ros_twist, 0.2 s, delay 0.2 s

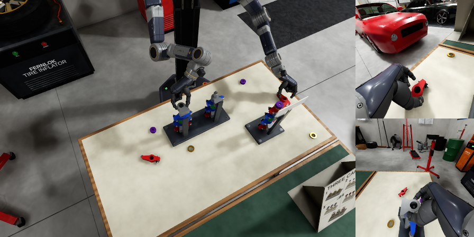R 631 -132 245, 55 2 -84, 2 -100 -1, 19, tips 15 22 124, 15 68 125, 7 45 63, -10 43 56, -22 42 51. L 516 490 43, 47 -7 -88, -16 -99 0, 32, tips 15 -14 124, 15 -79 125, 6 -43 74, -10 -41 66, -21 -40 59. Base. Camera 1175 -197 1094, -49 4 -87, 12 99 -2

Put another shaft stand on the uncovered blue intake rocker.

right_twist: {linear: {x: 0.003, y: 0.003, z: -0.113}, angular: {x: -0.01, y: 0.01, z: -0.05}}
right_gripper: {position: 0.004}
right_thumb: {thumb_x: 0.000, thumb_y: 0.000, thumb_z: 0.000}
right_index: {index_x: 0.000, index_y: 0.000, index_z: 0.000}
right_middle: {middle_x: 0.000, middle_y: 0.000, middle_z: 0.000}
right_ring: {ring_x: 0.000, ring_y: 0.000, ring_z: 0.000}
right_little: {little_x: 0.000, little_y: 0.000, little_z: 0.000}
left_twist: {linear: {x: 0.000, y: 0.000, z: 0.000}, angular: {x: 0.00, y: 0.00, z: 0.00}}
left_gripper: {position: 0.032}
left_thumb: {thumb_x: 0.000, thumb_y: 0.000, thumb_z: 0.000}
left_index: {index_x: 0.000, index_y: 0.000, index_z: 0.000}
left_middle: {middle_x: 0.000, middle_y: 0.000, middle_z: 0.000}
left_ring: {ring_x: 0.000, ring_y: 0.000, ring_z: 0.000}
left_little: {little_x: 0.000, little_y: 0.000, little_z: 0.000}
cmd_vel: {linear: {x: 0.000, y: 0.000}, angular: {z: 0.00}}
